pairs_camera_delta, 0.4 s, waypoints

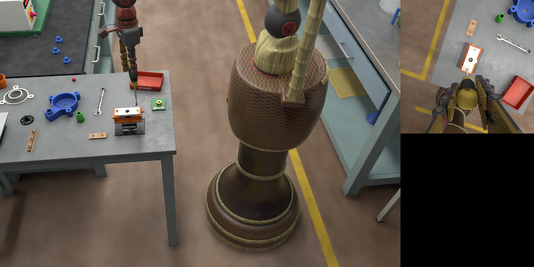R -242 -226 1320, -5 68 73, -49 -66 57, 31. Base. Camera 1974, 2 -67 -74

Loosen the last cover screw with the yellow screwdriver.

position x=-1 y=+16 z=+16 rotation rx=+0.0 ry=-0.1 rz=-0.2 grip=-30 | base forward=+0 left=+0 turn_left=+0.0
